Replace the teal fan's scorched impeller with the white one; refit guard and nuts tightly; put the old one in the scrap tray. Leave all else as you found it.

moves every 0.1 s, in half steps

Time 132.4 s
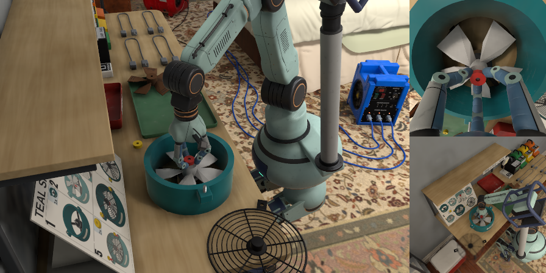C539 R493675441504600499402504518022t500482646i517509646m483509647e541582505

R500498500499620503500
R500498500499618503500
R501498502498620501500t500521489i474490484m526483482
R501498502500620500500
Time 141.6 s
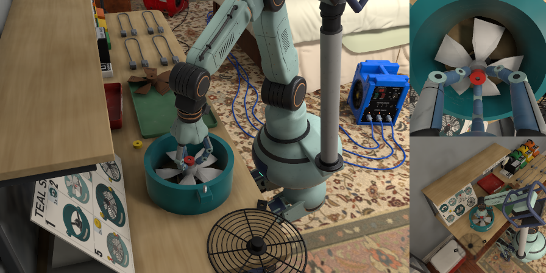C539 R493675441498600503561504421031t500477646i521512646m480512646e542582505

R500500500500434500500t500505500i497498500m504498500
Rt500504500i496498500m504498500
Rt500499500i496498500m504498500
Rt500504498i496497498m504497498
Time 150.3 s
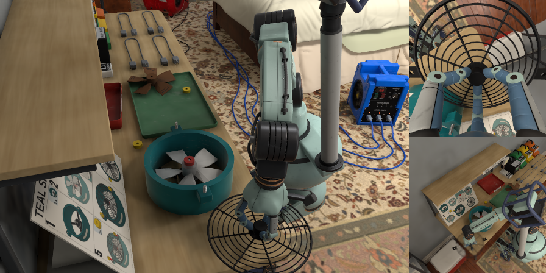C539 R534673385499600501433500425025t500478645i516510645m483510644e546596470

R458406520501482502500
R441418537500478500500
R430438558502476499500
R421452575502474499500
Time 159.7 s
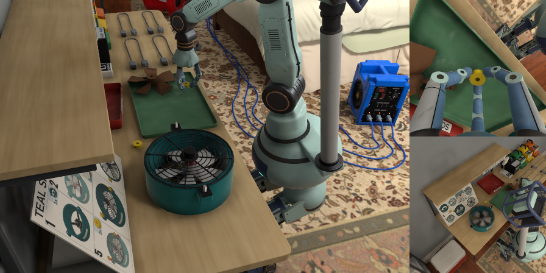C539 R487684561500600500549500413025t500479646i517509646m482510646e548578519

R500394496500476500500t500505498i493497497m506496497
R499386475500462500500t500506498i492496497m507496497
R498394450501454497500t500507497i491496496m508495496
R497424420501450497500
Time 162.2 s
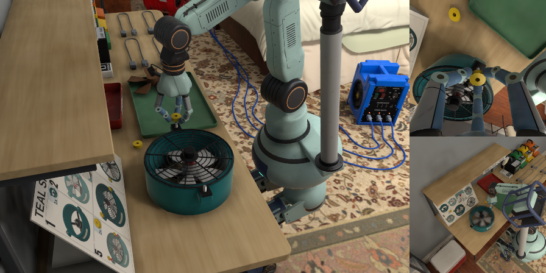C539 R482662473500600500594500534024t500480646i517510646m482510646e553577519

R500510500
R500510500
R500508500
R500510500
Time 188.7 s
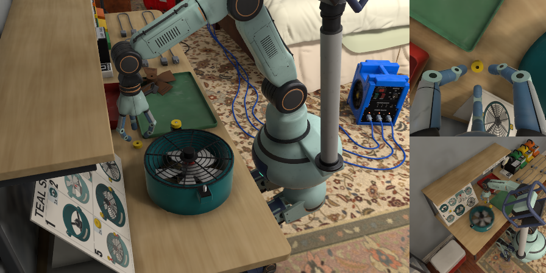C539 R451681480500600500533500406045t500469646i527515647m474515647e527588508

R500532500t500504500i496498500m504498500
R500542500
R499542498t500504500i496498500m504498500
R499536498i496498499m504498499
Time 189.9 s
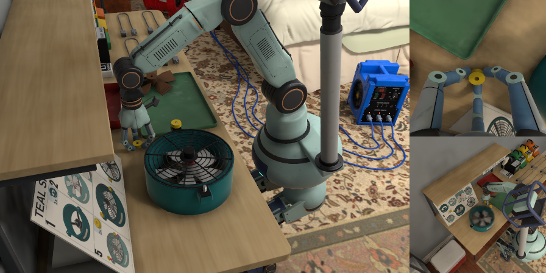C539 R451693480500600500533500405025t500478646i517510645m483509645e523590507

Rt500507498i493496497m508496497
Rm507496497
hold
R500496500m507495497
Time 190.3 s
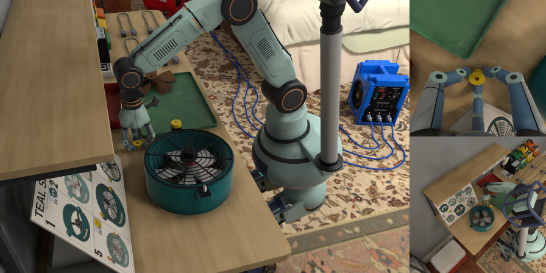C539 R451693480500600500533500405024t500479646i517510645m484510645e523590507

R500472500
R500444500500498500500
R500414500500482500500
R502392496500464500500
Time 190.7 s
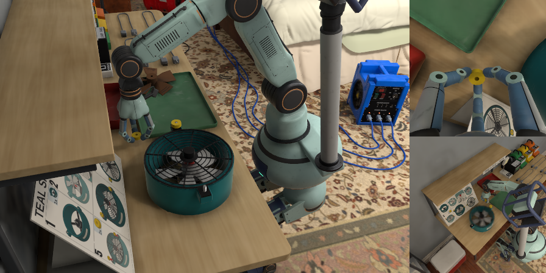C539 R451685480500600500535500406024t500479646i517510645m484510646e527588508

R513384483500444500500
R527392463502428499500
R547422437501418497500
R563448414501410497500
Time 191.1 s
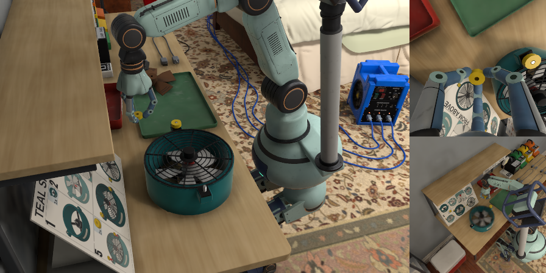C539 R455661474499600500573501431024t500478646i517510645m484509646e534584509

R570476403499408498500
R574492398499404498500
R578502396499402498500
R578504396499404498500
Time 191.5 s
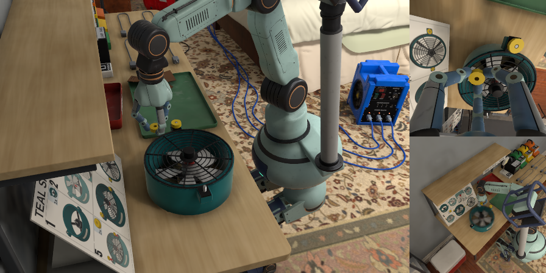C539 R473656450500600500600500504024t500479646i517510645m484509646e538583506

R578502396499408498500
R576502397499414498500
R576502397499422498500
R573502396499434498500i494495497m507494496
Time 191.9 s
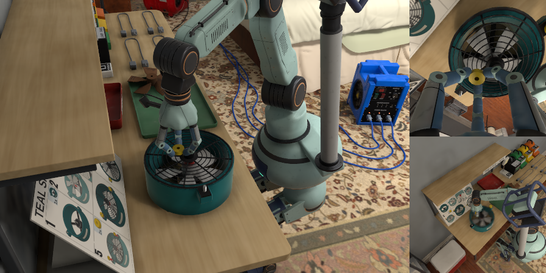C539 R489656428499600501577500564024t500479646i517510645m484509646e539584499

R569504405499454498500
R562508417499472498500
R543518442
R524526465
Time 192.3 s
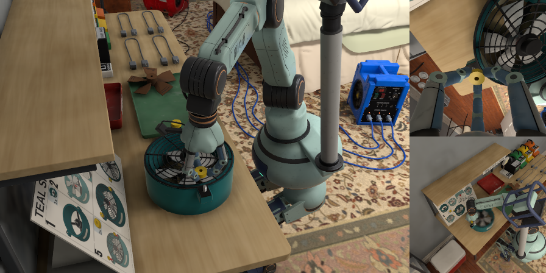C539 R502658411500600501560499580024t500478646i517509645m484509645e539588489

R508520486
hold
R501502502497500499500
R500500500
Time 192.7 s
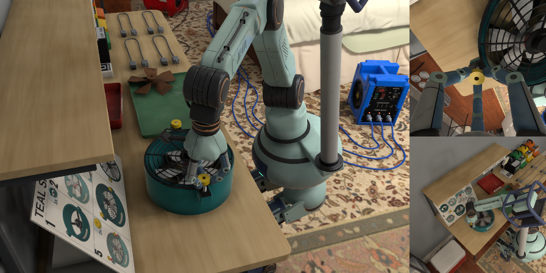C539 R503661409500600500560500580024t500478646i517509645m484509645e539588488

hold
R500500500
R501504502498500501500
R504508502496500505500i494496498m506494497
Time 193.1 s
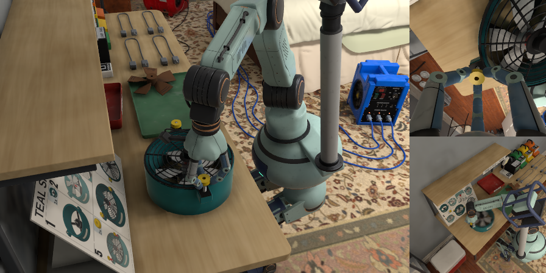C539 R503661409500600499560501580024t500478646i517509645m484509645e539588489

R504510502496500505500
R501510502
R498510501
R500510500
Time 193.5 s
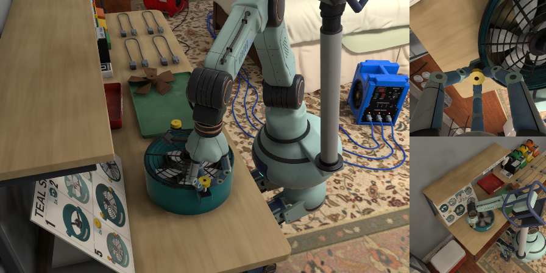C539 R504663409498600497560504580024t500478646i517509646m484509646e540587490

R500510500
R500510500
R500510500
R500508500
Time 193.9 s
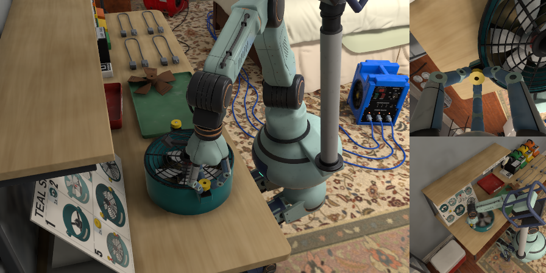C539 R504665409498600497560503580024t500478646i517509646m484509646e539587490

R500508500
R500510500
R500510500
hold
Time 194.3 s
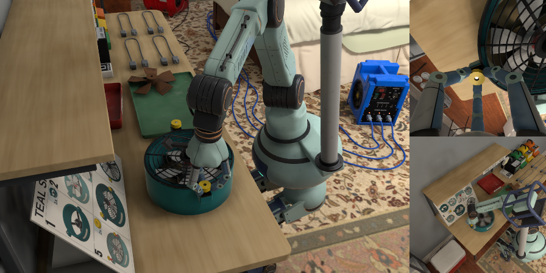C539 R504667409498600497560504580024t500478646i517509646m484509645e539587489

R500500500
hold
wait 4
R499502498498548501500t500508497i493495497m508493496
R501502497498598501500t500510496i491494496m510492495
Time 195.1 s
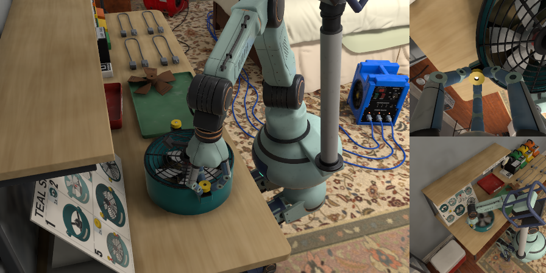C539 R504667409498600497564504577024t500478646i517509646m484509646e539587490

R500502496500616500500i490493495m510491494
R500502496500620500500
R500502496501618502500
R498502497499620503500
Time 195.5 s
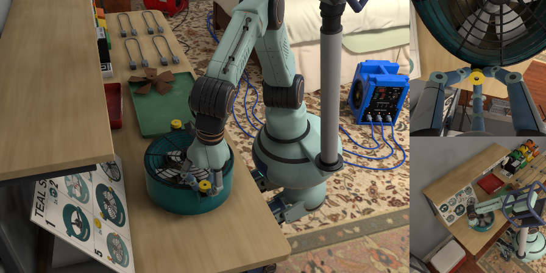C539 R504667409496600501599504491023t500478646i517509646m484509645e539588487

R498502497498620501500
R496502498498620501500
R495502496500618500500
R496500498500620500500
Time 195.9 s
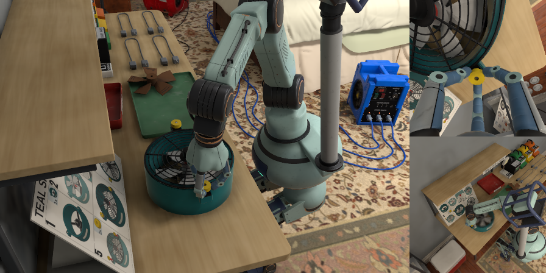C539 R504667408498600504555504417023t500478646i517508646m485509645e538590485

R495502499498618501500i489495495m508491495
R496502500498618501500
R496502500498618501500
R496502500500620500500
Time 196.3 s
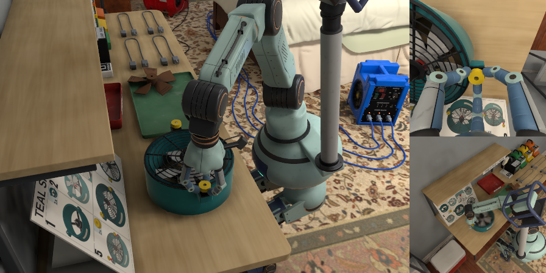C539 R503667408501600504471504405023t500478646i517508646m484508645e537590484

R497502502500620500500
R497502502498618501500
R498502504498618501500
R498502504498618501500
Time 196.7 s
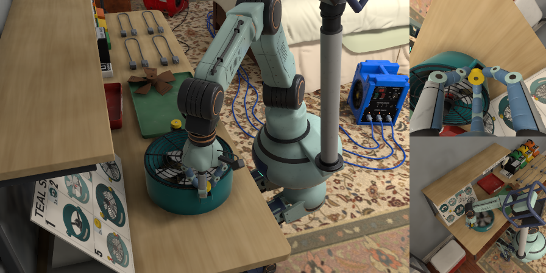C539 R503667409504600501407504464023t500478646i517508645m484508645e537590486

R499502503500616500500
R499502503500620500500t500511495i491495496
R501502502501620502500
R501502502499618503500
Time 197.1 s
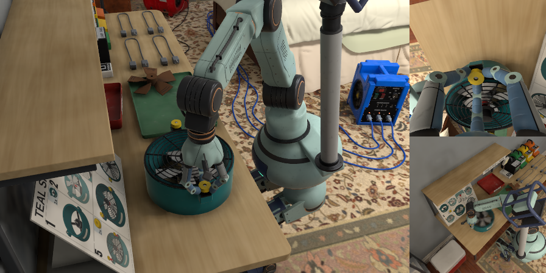C539 R503667409504600498413504549023t500478646i516508645m484508645e537589488

R503502501499618503500
R503502501498618501500
R503502501498620501500
R503502501500610500500t500508497i494495497m507494496
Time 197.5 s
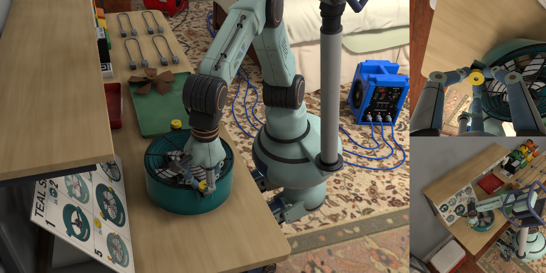C539 R503667410500600496483504598023t500478646i516509645m483508645e539587490

R502502499500568500500t500503499i498498499m502498499
R499500498500522500500t500499500i501501500m499500500
R498498497500490500500t500497500i502502500m497501500
R499498494500470500500t500495500i504502500m496502500
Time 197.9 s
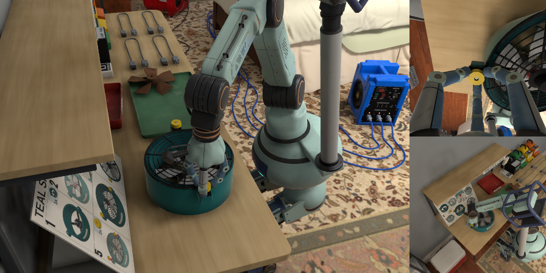C539 R503667409500600496510504599027t500476646i517510646m482509646e539587490

R500498496500436500500t500493500i508504500m492505500
R499498498500402500500t500496500i509504500m492505500
R498500501502386499500i506503501m495504501
R500500500502386499500i502501501
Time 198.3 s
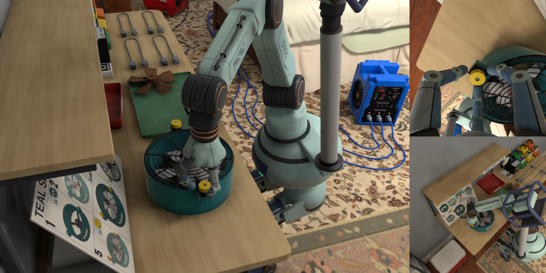C539 R503666409502600497448504585043t500471646i526514646m474514646e538588489

R499500498500384500500m500500501
R500500500500384500500i499500500m501500500
R500500500502382499500
R499500498502382499500t500500501
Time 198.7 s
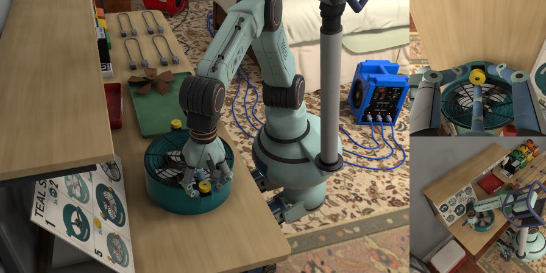C539 R503666409503600499403504526043t500471646i526515647m474515647e537589487

R499500498502384499500
R500500500501386497500
R500500500499382498500
R500500500500384500500
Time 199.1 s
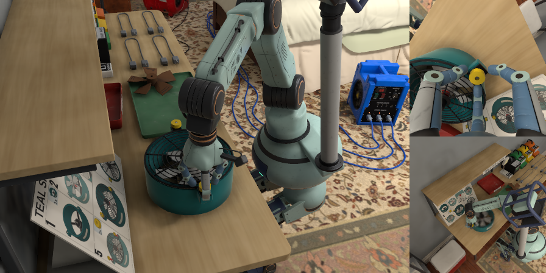C539 R503666409503600502425504434043t500471647i525515647m474515646e537590486

R502500499502384499500
R502500499502384499500
R500500500500384500500
R500500500500384500500
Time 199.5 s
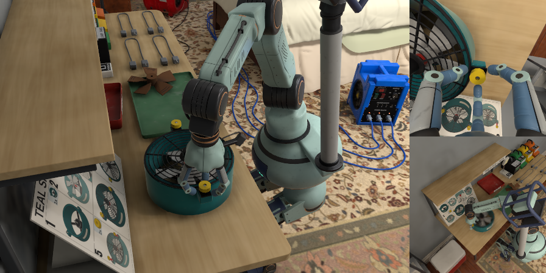C539 R503666409500600504502504400043t500471647i525515647m474515646e538590485

R500500500502384499500
R500500500502382499500
R501500502500382500500
R501500502500382500500
